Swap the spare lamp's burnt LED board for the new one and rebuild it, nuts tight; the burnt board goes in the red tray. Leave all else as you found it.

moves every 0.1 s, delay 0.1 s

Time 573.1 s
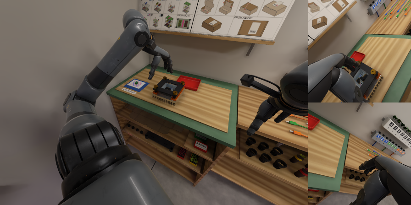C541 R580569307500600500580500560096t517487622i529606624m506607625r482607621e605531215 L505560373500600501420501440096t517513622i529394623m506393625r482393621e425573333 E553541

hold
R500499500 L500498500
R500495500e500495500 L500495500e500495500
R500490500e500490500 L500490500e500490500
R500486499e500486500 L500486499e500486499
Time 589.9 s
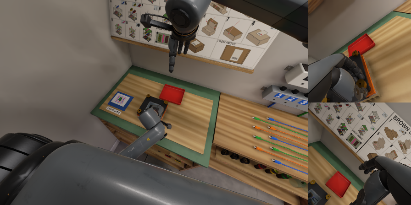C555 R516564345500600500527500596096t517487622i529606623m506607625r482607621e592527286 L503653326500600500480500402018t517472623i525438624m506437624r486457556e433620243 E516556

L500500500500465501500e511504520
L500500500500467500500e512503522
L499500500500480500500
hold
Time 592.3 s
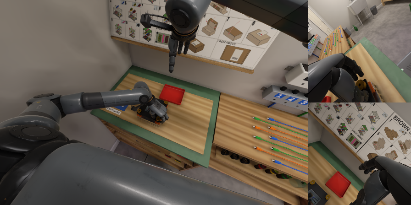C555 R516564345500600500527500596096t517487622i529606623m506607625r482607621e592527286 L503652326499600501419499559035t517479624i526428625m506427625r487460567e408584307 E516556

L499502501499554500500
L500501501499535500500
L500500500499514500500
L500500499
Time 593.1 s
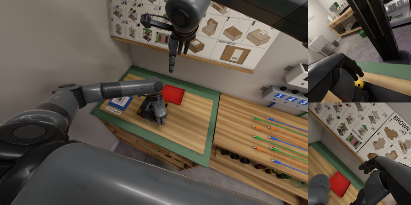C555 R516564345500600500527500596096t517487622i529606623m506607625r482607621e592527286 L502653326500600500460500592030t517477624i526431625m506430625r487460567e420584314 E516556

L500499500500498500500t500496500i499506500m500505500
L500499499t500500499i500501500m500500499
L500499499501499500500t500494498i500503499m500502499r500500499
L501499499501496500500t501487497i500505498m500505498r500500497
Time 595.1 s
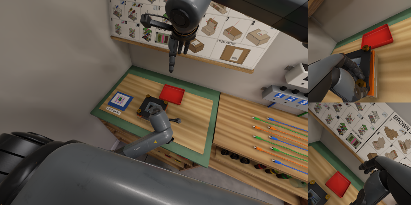C555 R516564345499600500527500596096t517487622i529606623m506607625r482607621e591527286 L503653326500600500523500403018t518471623i525438624m506435624r487458557e435621253 E516556

hold
hold
L499500500500500500500
hold
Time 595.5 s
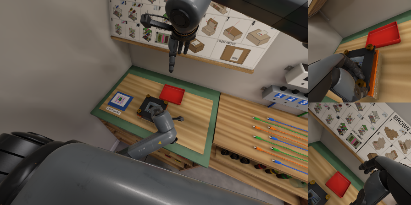C555 R516564345500600500527500596096t517487622i529606623m506607625r482607621e592527286 L504653326500600501526501403018t518471623i525438624m506435624r487458557e436621253 E516556

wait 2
Lt500486496r500499500
L499500500500501500500t500493498i500503499m500504498
L498500500500502500500t500501500i500499500m500499500r500501500
Lr500501500
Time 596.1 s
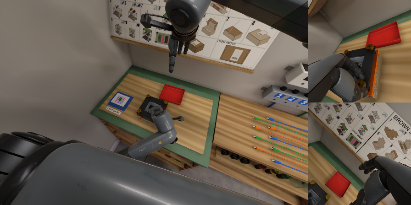C555 R516564345499600500527500596096t517487622i529606623m506607625r482607621e592527286 L503653326500600501525501403019t518472623i525437624m506435624r486457557e436621253 E516556

L498499500499506501500t500501500i500498500m500498500
L499498500500526501500t500501500i500498500m500498500
L499497499500547500500t500503500i500497500m500497500e447487516
L498497499500556499500t499506500i501493500m500495500r500501504
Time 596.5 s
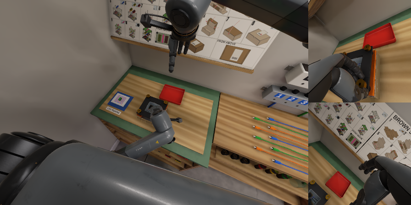C555 R516564345499600500527500596096t517487622i529606623m506607625r482607621e592527286 L503653326499600500499500400024t518474623i525435624m506433624r487458557e424619256 E516556

L499497500500558499500t499505500r500501505
L500497500500559500500t499503500m500497500r500500506e446461547
L500498500500559500500i500498500r500501506
L500499499499557499500
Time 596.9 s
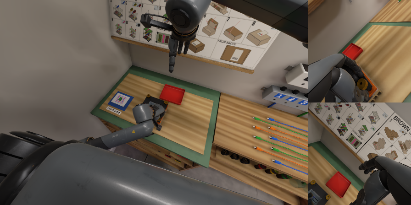C555 R516564345500600500527500596096t517487622i529606623m506607625r482607621e593527286 L503652326498600501423499436034t517479623i526428624m506428624r487459563e402603276 E516556

L501499498499554499500
L500498498499553499500r500500501e499457555
L500498498499553499500
L501498498499554499500e524482540
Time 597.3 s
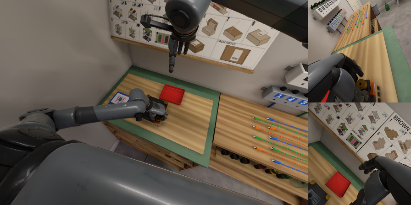C555 R516564345500600500527500596096t517487622i529606623m506607625r482607621e592527286 L503652326498600501400498502035t517479623i526427624m506428624r487460566e399589294 E516556

L500499499499556499500
L499501500498557499500
L499502501498555500500
L500501500499536500500
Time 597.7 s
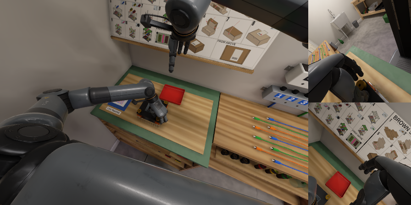C555 R516564345500600500527500596096t517487622i529606623m506607625r482607621e592527286 L502653326499600501441499581035t517479623i526427624m506428624r487460566e417584312 E516556

L500500500499514499500
hold
L499499500500500500500
Lt500498500i500501500m500502500
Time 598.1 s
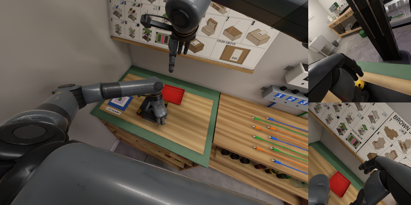C555 R516564345500600500527500596096t517487622i529606623m506607625r482607621e592527286 L502653326500600500460500592035t517479623i526427624m506428624r487460566e420584314 E516556

Lt500492500i499507500m500507500
L501500500500499500500t500498500i500503500m500502500
L500500500501498500500t500494499i500502499m500502499r500500499
Lt501489497i500504499m500504498r500500497
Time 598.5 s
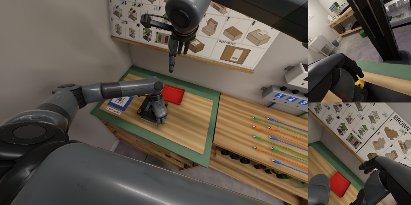C555 R516564345499600500527500596096t517487622i529606623m506607625r482607621e592527286 L502653326500600500459500591027t517475623i525432624m506432624r487460566e419584313 E516556

L500500500500499500500t501483496i499507499m500508498
L501499500500496500500r500500497
L502498498500477500500i500504499r500500497
L503498497500455500500t501486497i500505499m500508498r500500497
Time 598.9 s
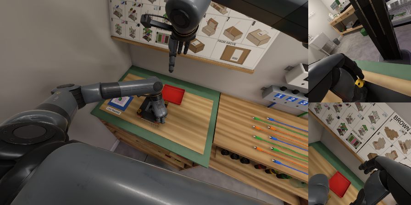C555 R516564345500600500527500596096t517487622i529606623m506607625r482607621e592527286 L502653327499600501452499588019t517470623i525436624m506434624r487460563e416584311 E516556

L503498497500446499500t501486496r500500497
L503498497500444499500t501485496r500500497
L503498499500446499500
L502499501501449499500e480518461
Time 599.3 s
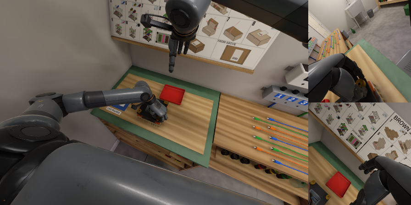C555 R516564345500600500527500596096t517487622i529606623m506607625r482607621e593527286 L503653326499600500404499527019t516471623i525437624m506434624r487460559e401586299 E516556

L501499502501449499500r500499499
L500498503501448499500
L500499503501446500500e518550441
L501499503501444500500r500499499
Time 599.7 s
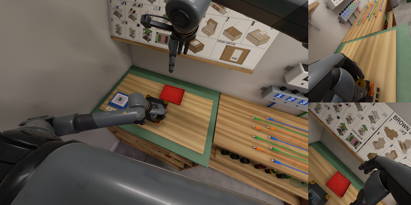C555 R516564345499600500527500596096t517487622i529606623m506607625r482607621e592527286 L503653326500600499412499452018t517470623i525436624m506434624r487459558e401603277 E516556

L501499502501442500500
L501499502501442501500
L500499503501443501500e560527471
L500500504501444501500
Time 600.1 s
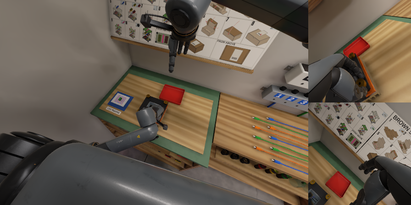C555 R516564345499600500527500596096t517487622i529606623m506607625r482607621e592527286 L503653326500600499481499402018t517470623i525436624m506435624r487458557e424619257 E516556

L499500503501463501500
L499499502501486501500
hold
hold
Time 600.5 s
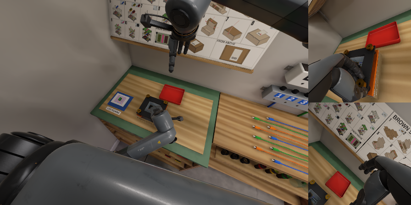C555 R516564345499600500527500596096t517487622i529606623m506607625r482607621e592527286 L503653326500600500526500403018t517471623i525436624m506435624r487458557e435621253 E516556

L499500500500500500500
hold
hold
hold
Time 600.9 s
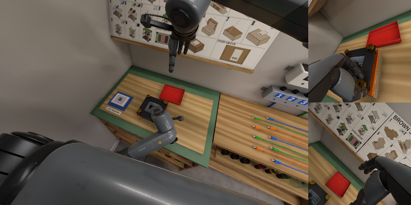C555 R516564345499600500527500596096t517487622i529606623m506607625r482607621e592527286 L503653326500600500527500404018t517470623i525436624m506435624r487458557e436621253 E516556

L499500500500500500500
hold
hold
hold
hold
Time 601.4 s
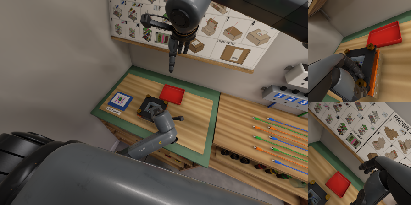C555 R516564345499600500527500596096t517487622i529606623m506607625r482607621e592527286 L503653326500600500528500404018t517470623i525436624m506435624r487458557e436621253 E516556

L499500501500503500500t501492498i500503499m500504498r500499500
L499500502500504501500t500499500i500501500m500501500r500499500
Lt500501500i500499500m500499500r500501500
L499499502500507500500t500501500i500498500m500498500r500501500
L499498501500526500500t500501500i500497500m500497500
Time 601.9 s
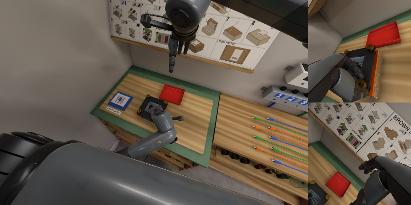C555 R516564345499600500527500596096t517487622i529606623m506607625r482607621e592527286 L503653326500600500524500403022t517473624i525435624m506434624r487458557e435621254 E516556

L499497499501546500500t499501499i500497500m500497500e447487516
L499497499501556500500t499505499i500495500m500495500r500501503
L498497500500559500500t499506499i500495500r500501505
L499498500500559500500t500504500r500502506e446460546
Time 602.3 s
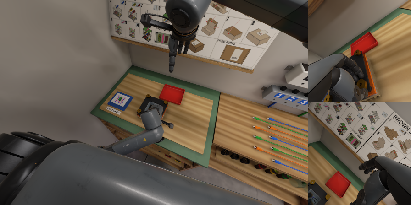C555 R516564345499600500527500596096t517487622i529606623m506607625r482607621e592527286 L503652326499600501458500409030t517477623i526431624m506429624r487459558e412613264 E516556

L500499499500558499500r500501506
L500499499499556499500t500500501r500500505
L501498499499555500500
L500498499499554500500e500456556
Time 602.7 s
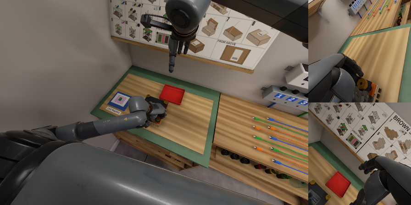C555 R516564345500600500527500596096t517487622i529606623m506607625r482607621e592527286 L503652326499600501404499472035t517480623i526428624m506428624r487460566e398592289 E516556

L500499498499552499500
L500499498499554499500
L499500499499555499500
L499501500499557500500
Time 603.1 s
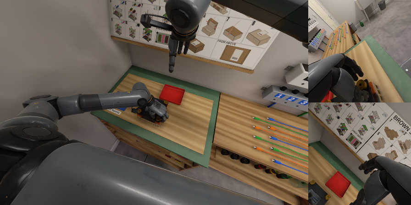C555 R516564345500600500527500596096t517487622i529606623m506607625r482607621e592527286 L503652326499600502413498550035t517479624i526428624m506428624r487460566e407583307 E516556

L499503501499555500500
L500501502499536500500
L500500501499514500500
hold
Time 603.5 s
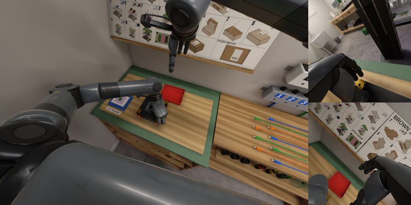C555 R516564345499600500527500596096t517487622i529606623m506607625r482607621e592527286 L502653326500600501459499591035t517479624i526428624m506428624r487460566e419583314 E516556

hold
hold
L500500500
Lt500494500i500503501m500504501
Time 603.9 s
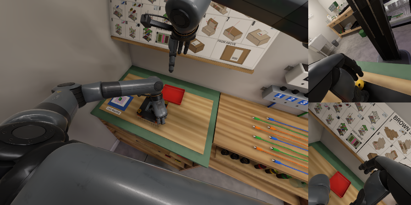C555 R516564345500600500527500596096t517487622i529606623m506607625r482607621e592527286 L502653326500600501460499592035t517479624i526428624m506428624r487460566e420583314 E516556

L500500500500499500500i499509501m500510501
Lt500494500i499507500m500505500
L500500499500498500500t500495500i499506500m500506500
Lt500498499i500502499m500503499
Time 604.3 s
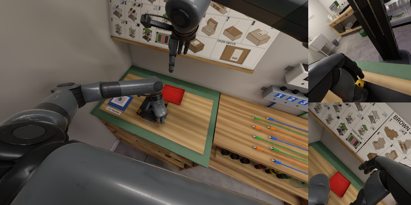C555 R516564345500600500527500596096t517487622i529606623m506607625r482607621e592527286 L502653326500600501459499591023t517474624i525435625m506434625r487460566e419583314 E516556

L500500500499499500500t501492498i500505499m500506498r500500499
L501499499499488500500t502485496i499507498m500508497r500500497
L502498498500465500500t502483495i499507498m500509496
L502498498501449500500t502482495i499507498m500509497r500500497
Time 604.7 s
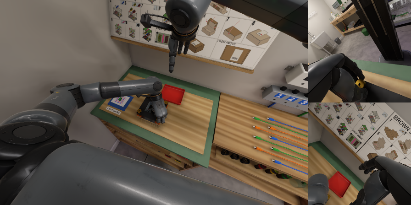C555 R516564345499600500527500596096t517487622i529606623m506607625r482607621e592527286 L502653326499600500445500584019t517473624i525439624m506437625r487460565e413583311 E516556

L502498498501445500500r500500497
L502498499500446499500r500500497
L502498501500448499500m500510496r500500497e475514463
L501499502500450500500
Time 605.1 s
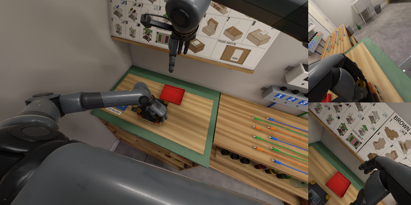C555 R516564345499600500527500596096t517487622i529606623m506607625r482607621e592527286 L503652326499600499401500517018t517472623i525439624m506436625r487460561e400586297 E516556

L500499503501449500500r500499497e495538450
L499499503501447500500
L499499503501445500500
L499499502501442501500t500484496r500499499
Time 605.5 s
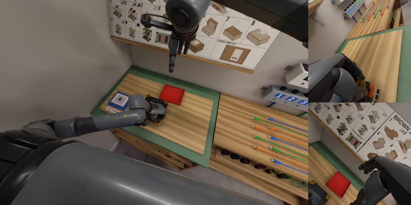C555 R516564345499600500527500596096t517487622i529606623m506607625r482607621e592527286 L503652326500600498418500443018t518472623i525439624m506436625r487459558e403605274 E516556

L499499502501442501500
L499499502501442501500
L499500502500443502500e562524476
L499500502500452501500t500486496m500509496r500499499
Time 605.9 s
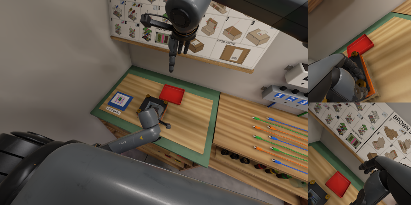C555 R516564345499600500527500596096t517487622i529606623m506607625r482607621e592527286 L503653326501600499492499400018t517472624i525439624m506436625r487458557e427620257 E516556

L499499501501475501500t500487496i500506498
L498499500500493501500t500489497i500504499m500508497
Lt500490497i500503499m500506497
Lt500487496i500505498m500508497
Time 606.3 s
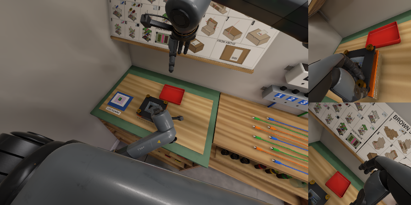C555 R516564345499600500527500596096t517487622i529606623m506607625r482607621e592527286 L503653326500600500526500403018t517472624i525439624m506436625r486457556e434621255 E516556

L499500499500500500500t500485496i500506498
hold
hold
Lm500509496
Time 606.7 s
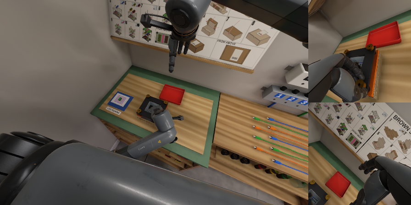C555 R516564345499600500527500596096t517487622i529606623m506607625r482607621e592527286 L503653326500600500527500404018t517472623i525439624m506436625r486457556e435621255 E516556

Lt500490498i500504499m500506498
L499499500500502500500t500497500i500501500m500502500
L498499500500503500500t500501500i500499500m500499500
Lt500501500i500499500m500499500
L499500499500508500500t500501500i500498500m500498500
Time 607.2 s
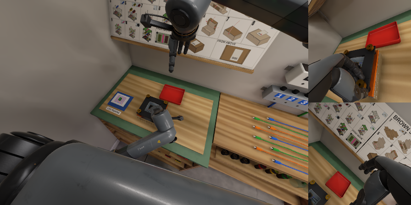C555 R516564345499600500527500596096t517487622i529606623m506607625r482607621e592527286 L503653326500600500525500403022t517474624i525437625m506435625r486457556e435621255 E516556

L500499499500528500500t500502500i500498500m500497500
L500497498500548500500t499506499i501492499m500493499r500501502e446485517
L499496498501557500500i501492500r500502506
L499497499500559499500t500503500r500503507
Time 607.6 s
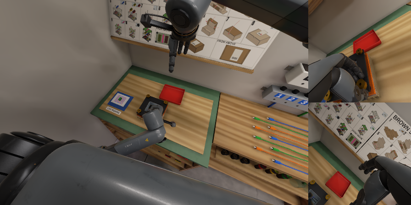C555 R516564345499600500527500596096t517487622i529606623m506607625r482607621e592527286 L503652326499600500465499406033t517479623i526430624m506429625r487458559e416615262 E516556

L499498501500559499500r500502506e448458547
L500498501500558499500t500499500r500500505
L500499499499556499500
L501498498499554499500
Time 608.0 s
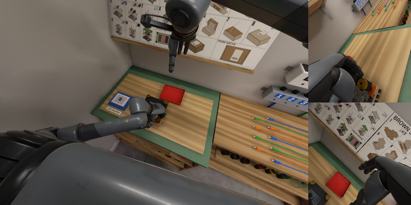C555 R516564345500600500527500596096t517487622i529606623m506607625r482607621e592527286 L503652326498600500410499456035t517479623i526428625m506427624r487460565e401602278 E516556

L501498498499552499500
L500498498499552499500e514471544
L500499499499553498500
L500500499499556498500
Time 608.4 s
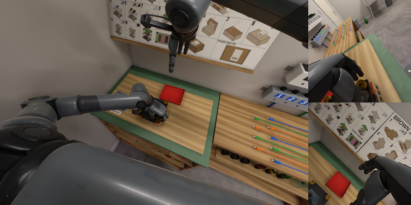C555 R516564345500600500527500596096t517487622i529606623m506607625r482607621e592527286 L503652326499600501409499542035t517479623i526428625m506427624r487459566e404583304 E516556

L500501500499557499500
L499502501499553500500
L500501501499534500500
hold
